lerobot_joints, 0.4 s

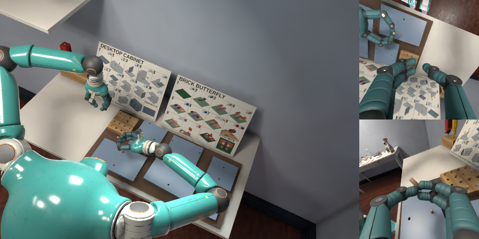R joints 62 57 -66 118 -69 21 -121, 380 43 149, 3 93 -36, 96 -12 -25, 0, tips 0 -9 129, 12 7 131, -12 4 130. L joints 124 67 -90 111 -63 86 172, 407 152 300, 1 0 -100, -27 96 0, 13, tips 0 16 146, 12 -14 146, -12 -14 147. Torso joints 470. Base. Camera -193 -351 1284, 58 14 -80, 41 -90 13
{"right_j1.pos": 62.5, "right_j2.pos": 57.1, "right_j3.pos": -66.3, "right_j4.pos": 118.2, "right_j5.pos": -69.5, "right_j6.pos": 21.0, "right_j7.pos": -120.7, "right_grip.pos": 0, "right_thumb_x.pos": 0.0, "right_thumb_y.pos": -9.3, "right_thumb_z.pos": 129.3, "right_index_x.pos": 11.5, "right_index_y.pos": 7.1, "right_index_z.pos": 130.5, "right_middle_x.pos": -11.5, "right_middle_y.pos": 3.8, "right_middle_z.pos": 129.7, "left_j1.pos": 124.2, "left_j2.pos": 67.5, "left_j3.pos": -89.7, "left_j4.pos": 110.8, "left_j5.pos": -63.0, "left_j6.pos": 85.9, "left_j7.pos": 172.4, "left_grip.pos": 10, "left_thumb_x.pos": 0.0, "left_thumb_y.pos": 15.6, "left_thumb_z.pos": 145.7, "left_index_x.pos": 11.5, "left_index_y.pos": -14.2, "left_index_z.pos": 146.3, "left_middle_x.pos": -11.5, "left_middle_y.pos": -14.0, "left_middle_z.pos": 146.6, "t1.pos": 469.9, "forward.pos": 0.0, "left.pos": 0.0, "turn_left.pos": 0.0}

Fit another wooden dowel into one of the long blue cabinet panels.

{"right_j1.pos": 61.5, "right_j2.pos": 57.5, "right_j3.pos": -75.2, "right_j4.pos": 122.8, "right_j5.pos": -67.3, "right_j6.pos": -9.6, "right_j7.pos": -109.4, "right_grip.pos": 0, "right_thumb_x.pos": 0.0, "right_thumb_y.pos": -7.0, "right_thumb_z.pos": 128.0, "right_index_x.pos": 11.5, "right_index_y.pos": 2.3, "right_index_z.pos": 127.6, "right_middle_x.pos": -11.5, "right_middle_y.pos": 3.7, "right_middle_z.pos": 129.7, "left_j1.pos": 124.2, "left_j2.pos": 67.5, "left_j3.pos": -89.7, "left_j4.pos": 110.8, "left_j5.pos": -63.1, "left_j6.pos": 85.9, "left_j7.pos": 172.3, "left_grip.pos": 10, "left_thumb_x.pos": 0.0, "left_thumb_y.pos": 15.8, "left_thumb_z.pos": 145.7, "left_index_x.pos": 11.5, "left_index_y.pos": -14.3, "left_index_z.pos": 146.3, "left_middle_x.pos": -11.5, "left_middle_y.pos": -14.3, "left_middle_z.pos": 146.7, "t1.pos": 469.9, "forward.pos": -0.2, "left.pos": 0.1, "turn_left.pos": 0.0}
